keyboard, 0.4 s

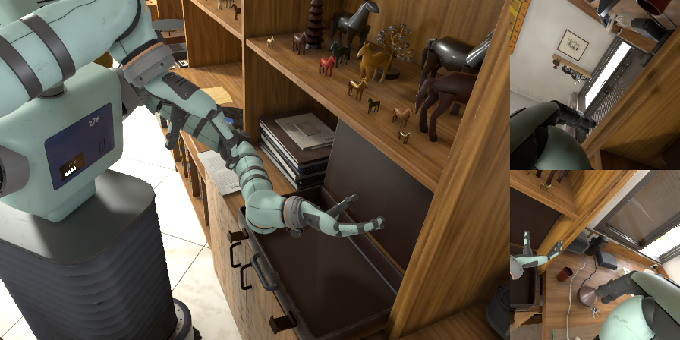R -75 280 437, 0 100 0, 92 0 -39, 81, tips 13 -10 103, 18 89 104, 3 90 105. L 207 461 515, 94 -26 23, -18 20 96, 81, tips 13 11 103, 18 -87 105, 4 -89 106. Camera 773, 0 58 81, 100 0 0

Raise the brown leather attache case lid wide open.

esc
